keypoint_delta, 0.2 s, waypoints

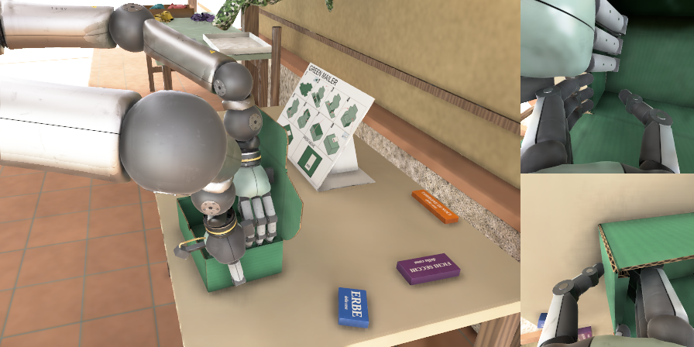R -47 602 696, 12 96 23, -40 -17 90, 3, tips 0 -11 143, 23 9 144, 0 10 146, -23 10 146. L -8 535 749, 10 96 -24, -36 26 89, 38, tips 0 27 145, 23 -29 146, 0 -28 146, -23 -28 146. Base. Camera 631, 1 47 88, 100 -1 0

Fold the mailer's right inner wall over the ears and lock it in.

R501500500497499505500501497t500518491i500486493m500490496r500487494 L500521500498497499489510525t500500500i500505501m500505501r500505502 B499499500
